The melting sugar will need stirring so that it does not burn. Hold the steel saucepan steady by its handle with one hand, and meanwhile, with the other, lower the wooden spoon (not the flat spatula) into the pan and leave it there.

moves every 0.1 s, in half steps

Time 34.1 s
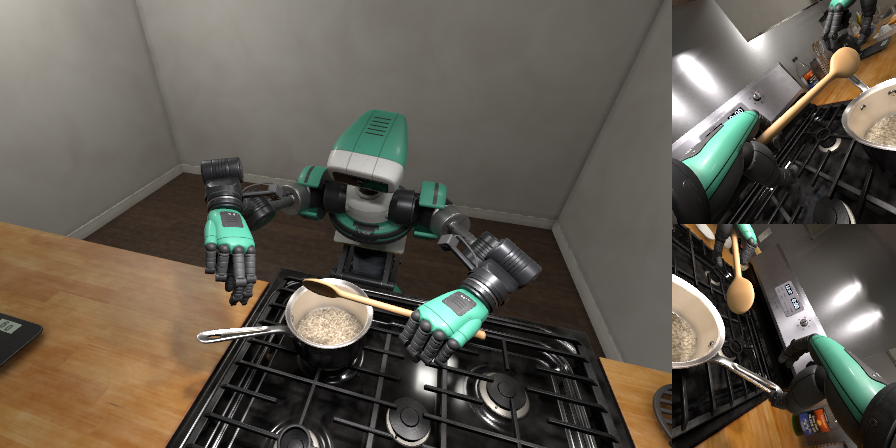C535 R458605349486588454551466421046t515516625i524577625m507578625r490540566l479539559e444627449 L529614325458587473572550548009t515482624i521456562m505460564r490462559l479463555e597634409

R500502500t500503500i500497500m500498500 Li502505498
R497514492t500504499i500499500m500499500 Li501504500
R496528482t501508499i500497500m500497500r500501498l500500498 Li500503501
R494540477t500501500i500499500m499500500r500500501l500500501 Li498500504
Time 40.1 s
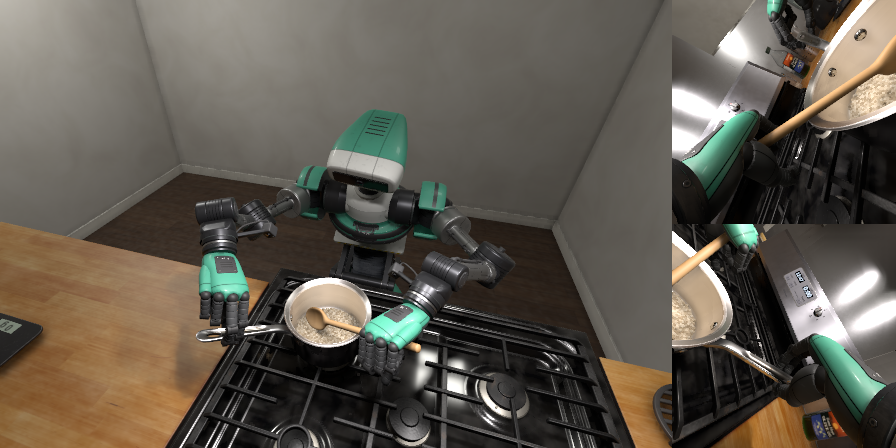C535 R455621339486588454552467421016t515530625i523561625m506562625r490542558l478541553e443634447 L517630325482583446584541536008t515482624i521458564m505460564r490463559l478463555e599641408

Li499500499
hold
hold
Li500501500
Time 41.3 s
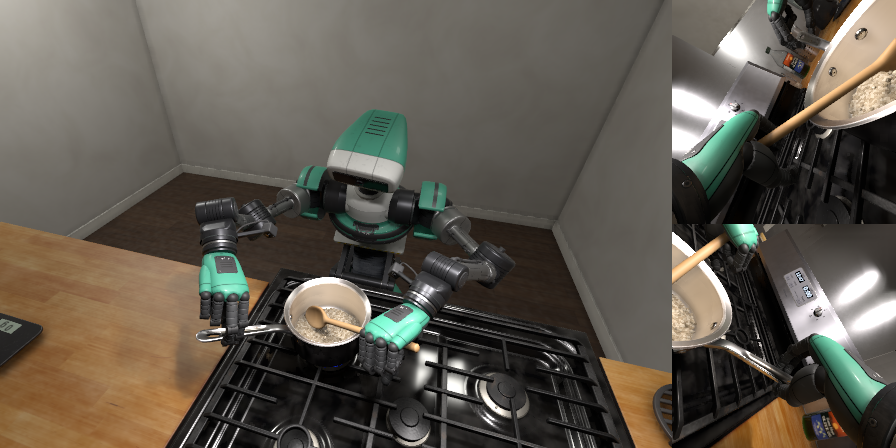C535 R455621339486588454552467421016t515530625i523561625m506562625r490542558l478541553e443634447 L517630325482583446584541536008t515482624i521458564m505460564r490463558l478463555e599641408

hold
hold
hold
hold
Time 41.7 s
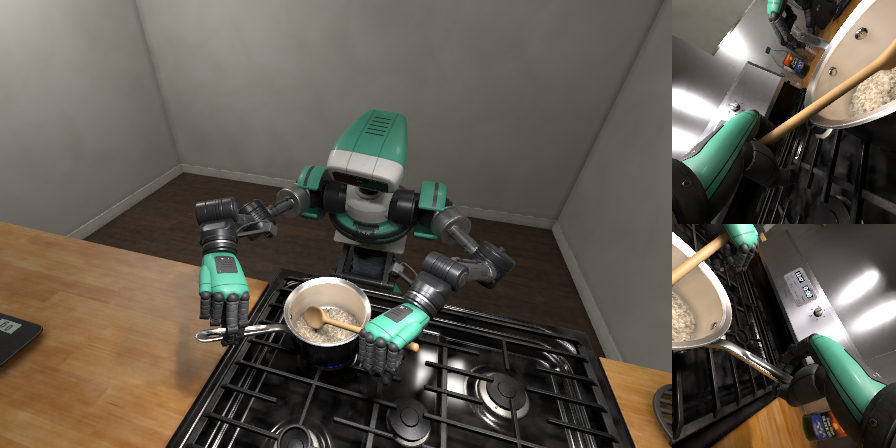C535 R455621339486588454552467421016t515530625i523561625m506562625r490542558l478541553e443634447 L517630325482583446584541536008t515482624i521458564m505460564r490463558l478463555e599641408

hold
hold
hold
hold
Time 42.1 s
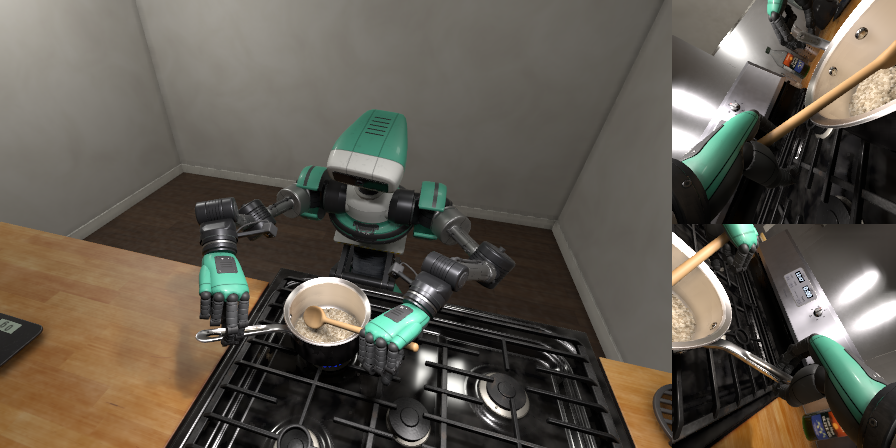C535 R455621339486588454552467421016t515530625i523560625m506562625r490542558l478541553e443634447 L517630325482583446584541536008t515482624i521458564m505460564r490463558l478463555e599641408

hold
hold
hold
hold
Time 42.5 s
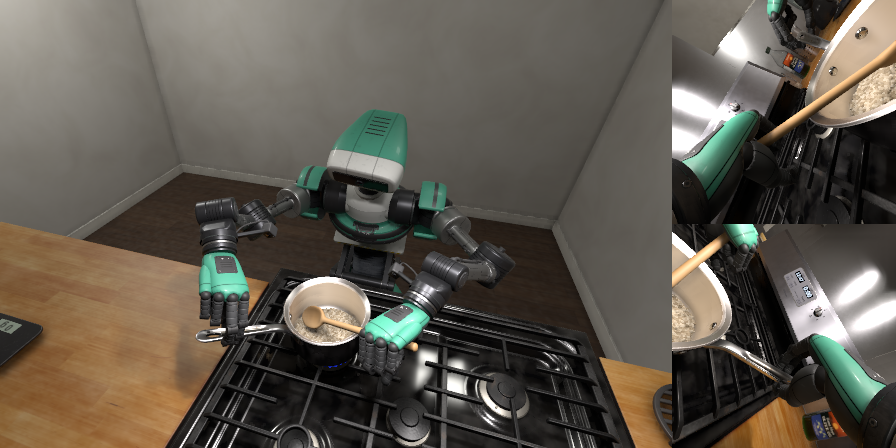C535 R455621339486588454552467421016t515530625i523560625m506562625r490542558l478541553e443634447 L517630325482583446584541536008t515482624i521458564m505460564r490463558l478463555e599641408

hold
hold
hold
hold
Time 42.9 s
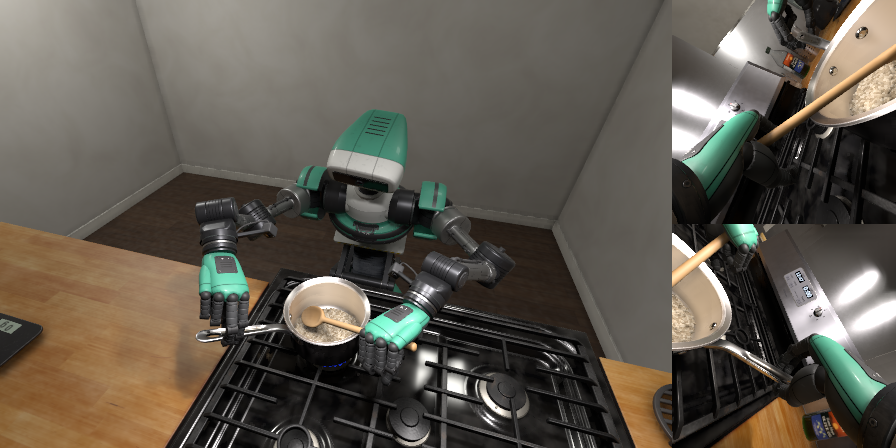C535 R455621339486588454552467421016t515530625i523560625m506562625r490542558l478541553e443634447 L517630325482583446584541536008t515482624i521458564m505460564r490463558l478463555e599641408

hold
hold
hold
Lt500506501i500504518m500500525r500502524l501504517
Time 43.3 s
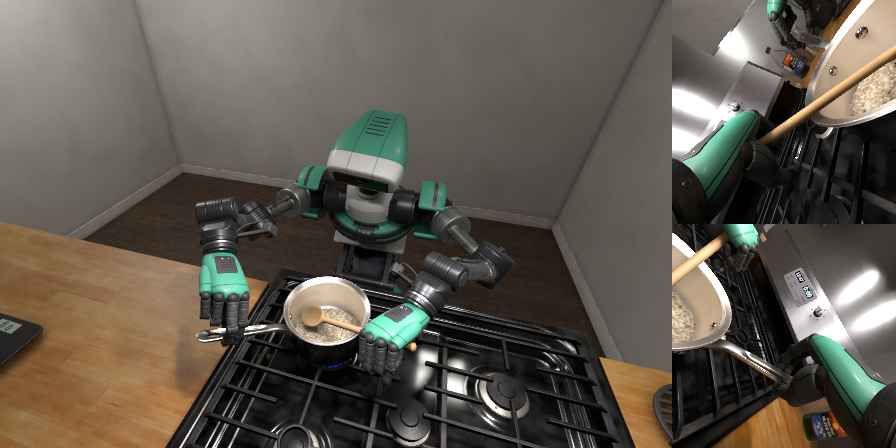C535 R455621339486588454552467421016t515530625i523560625m506562625r490542558l478541553e443634447 L517630325482583446584541536008t515482624i521459564m505460564r490463559l479463555e599641408

Lt500509501i500489548m499466559r498472558l499490544
Lt500508500i501457558m499454557r497452559l494456552
Li500456541l493452537
Li500470514m499479507l494461511
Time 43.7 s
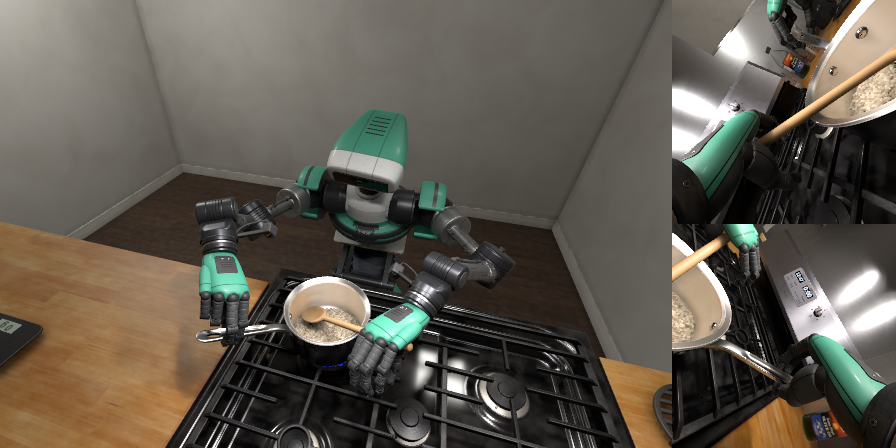C535 R455621339486588454552467421016t515530625i523560625m506562625r490542558l478541553e443634447 L517630325482583446584541536055t515490624i521423625m504418625r487420621l473424611e599641408

Li500489502r500491501l499486499
Lm500499500l500493498
hold
hold
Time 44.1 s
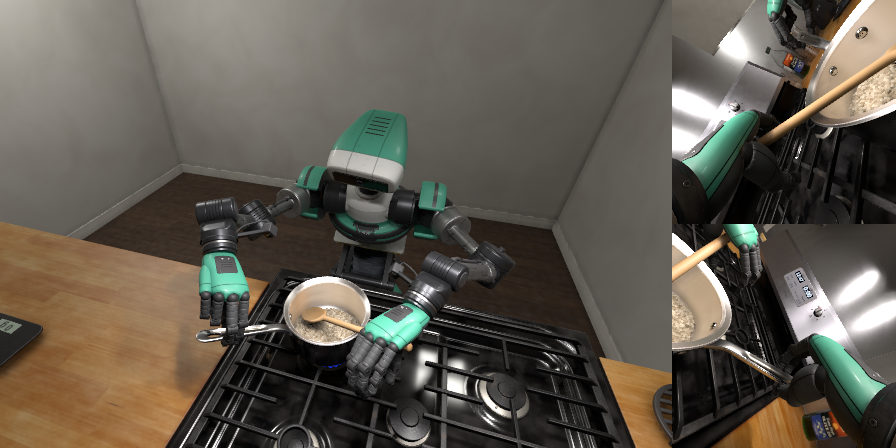C535 R455621339486588454552467421016t515530625i523560625m506562625r490542558l478541553e443634447 L517630325482583446584541536060t515491624i521416626m504416625r487415622l473414609e599641408

Li500499500l500499500
L501496504
L507484512
L513470525
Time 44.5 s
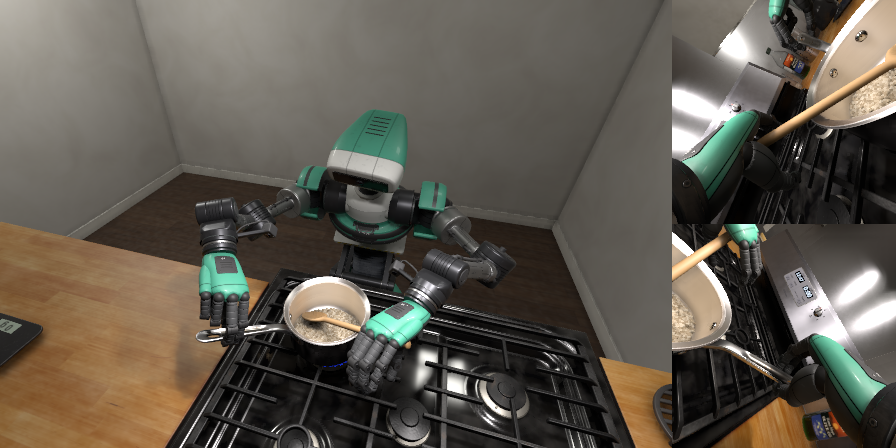C535 R455621339486588454552467421016t515530625i523560625m506562625r490542558l478541553e443634447 L518628327482582446584541536060t515491624i521416626m504416625r487415622l472413609e600641408

L519454536
L522442543
L520428550
L519422553
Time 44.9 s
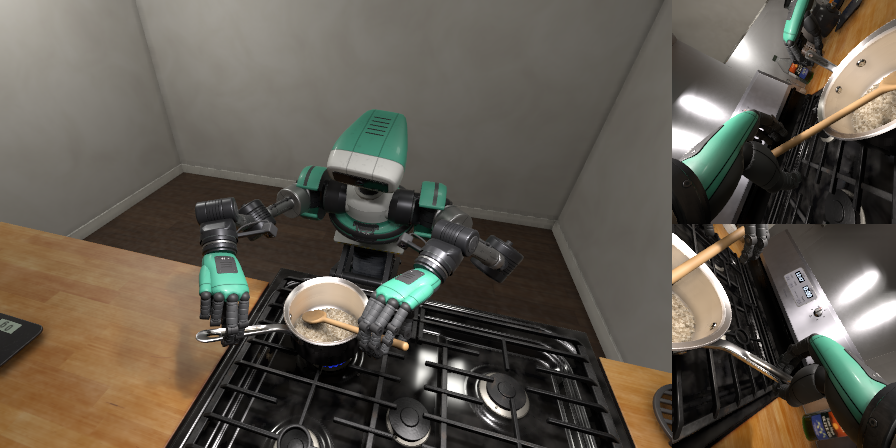C535 R455621339486588454552467421016t515530625i523560625m506562625r490542558l478541553e443634447 L522616336482582446584542536060t515491624i521416626m504416625r487415622l472413609e604637410

Rt502507498m500499500r500501500l500500499 L516424550e510460511
L514434544e505464509
L511446536e503472508
L507462525
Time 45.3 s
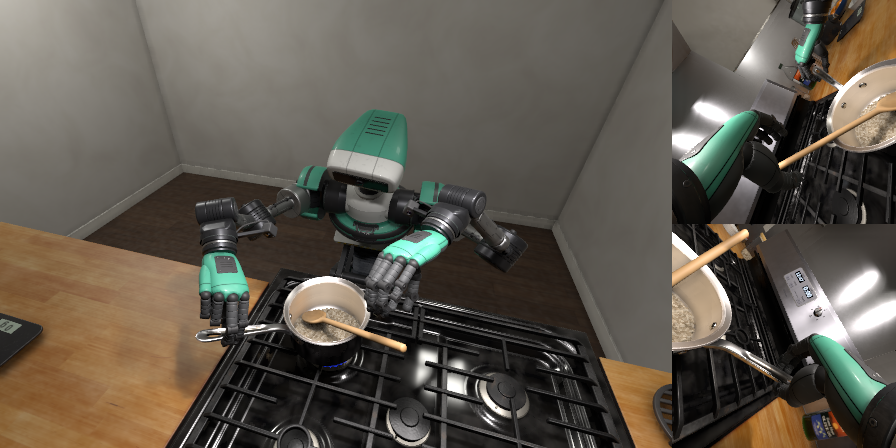C535 R455621339486588454552467421016t515530624i523560625m506563625r490542558l478541552e443634447 L524603344482582446584541536060t515491624i521416626m504416625r487415622l472413609e605630411

L505478513
hold
hold
hold
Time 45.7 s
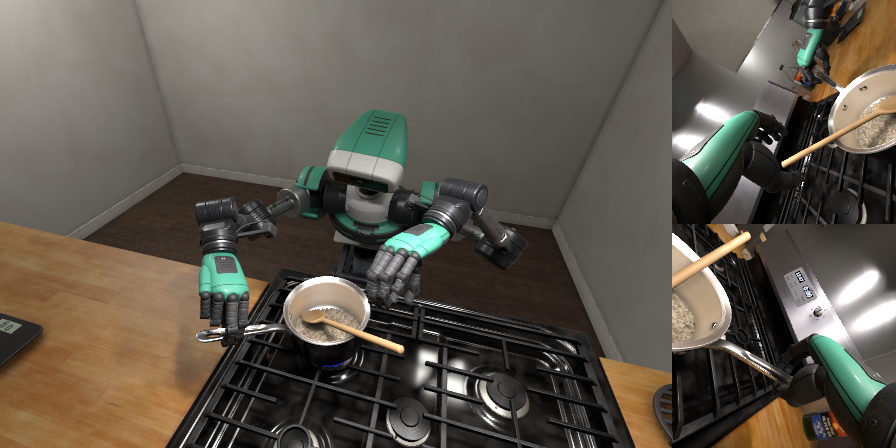C535 R455621339486588454552467421016t515530624i523560625m506563625r490542558l478541552e443634447 L525602345482583446584541536060t515491624i521416626m504416625r487415622l472413609e605629412

hold
hold
hold
hold
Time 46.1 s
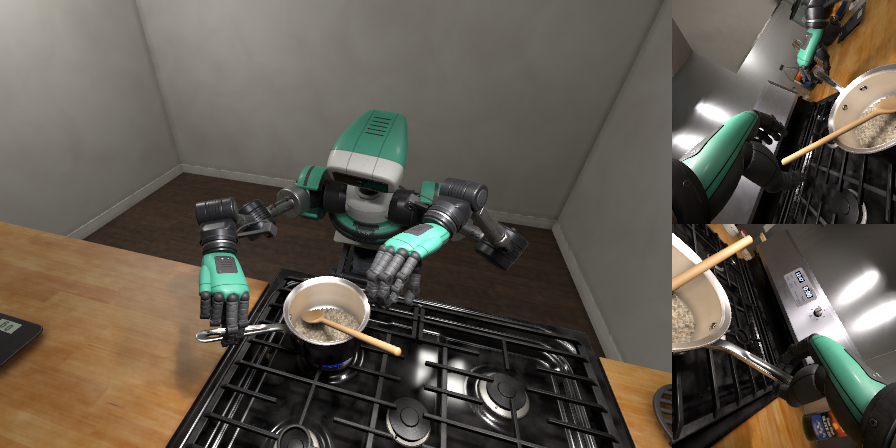C535 R455621339486588454552467421016t515530624i523560625m506563625r490542558l478541552e443634447 L525602345482583446584541536060t515491624i521416626m504416625r487415622l472413609e605629412

Rt501504499i500498500 L501494504
Rt500501500i500499500m500499500 L502488506
Rt500499500i500501500m500501500 L503484508
Rt500499500i500502500m500502500 L503482508
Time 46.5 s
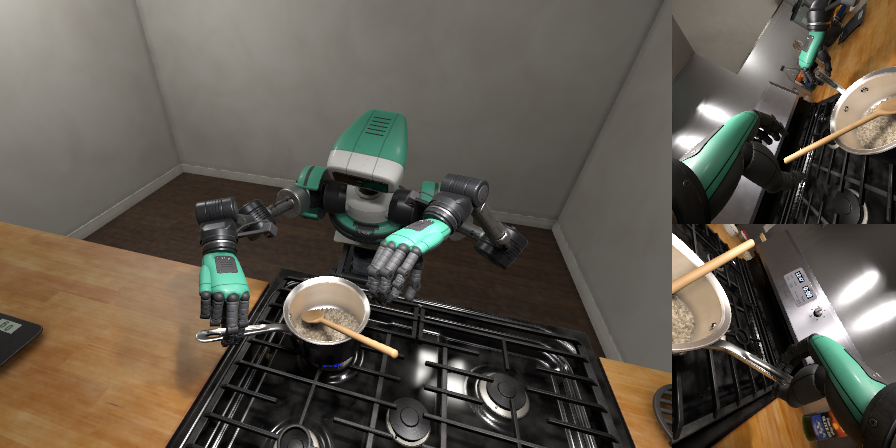C535 R455621339486588454552467421018t514528625i523561625m506563625r490542558l478541552e443634447 L525600346482582446584541536060t515491624i521416626m504416625r487415622l472413609e605628412

Rt500498500i500503500m500503500 L503482508
R501496502t500498500i500503500m500503500 L503480508
R503486508t501494500i500508500m500507500r500500502l500500502 L503478509
R504472516t501489500i500513500m500511500r500500503l500500503 L504474511
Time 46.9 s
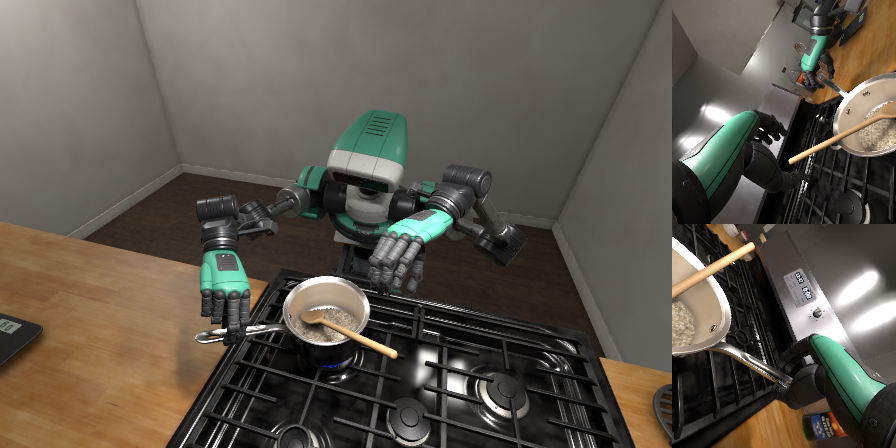C535 R456619340486588454552467421029t515524625i523567625m506569625r490542559l478541553e443634447 L526596347482582446584541536060t515491624i521416626m504416625r487415622l472413609e604626412

R506458523t501488500i500514500m500512500r500500504l500499503 L504472511
R508448529t500492500r500498505l501498504 L504472511
R510438533 L502472512
R512430538r500498503l501499504 L502474510
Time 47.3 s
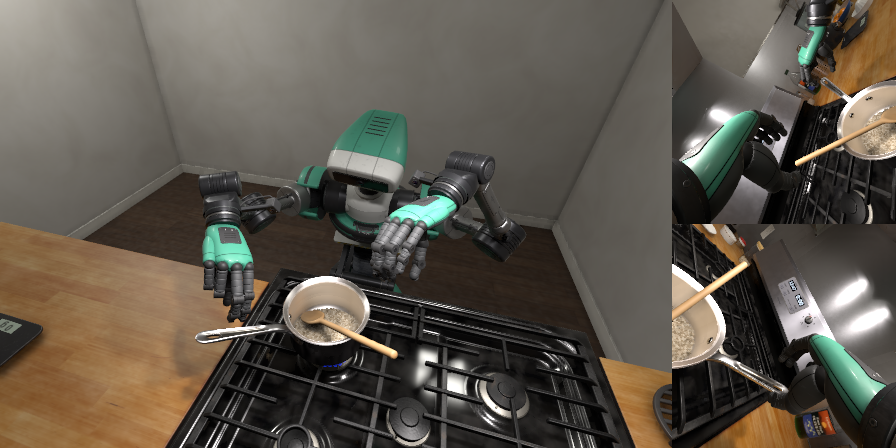C535 R457608346486588454551467421049t515515625i523579625m506579625r490540564l479539557e444629448 L526590349482583447584541536060t515491624i521416626m504416625r487415622l472413609e602622413

R513426540r500500502l500500502 L503476509
R513428540r500500502 L503478509
R511434536l500500501 L503480508
R509444531 L503482508
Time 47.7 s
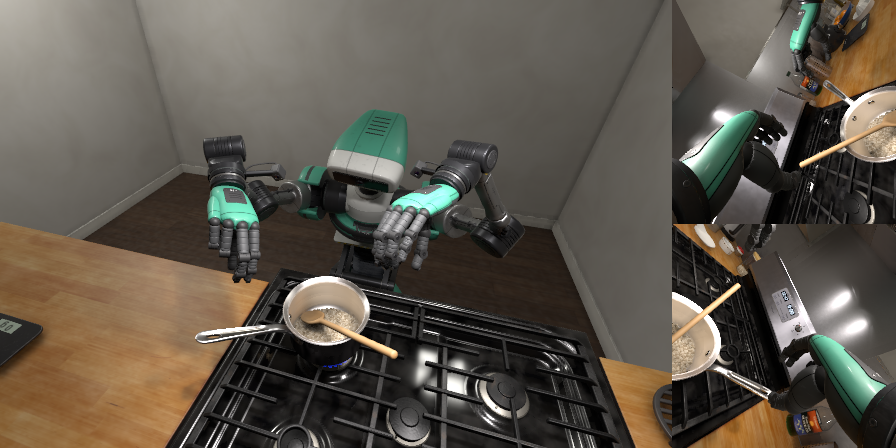C535 R460594353486588454551467421050t515514625i523579625m506579625r490540566l479539559e446621450 L527586351482583446584541536060t515491624i521416626m504416625r487415622l472413609e601620413

R507454525 L502484506
R507464519 L502486506
R504480511
hold
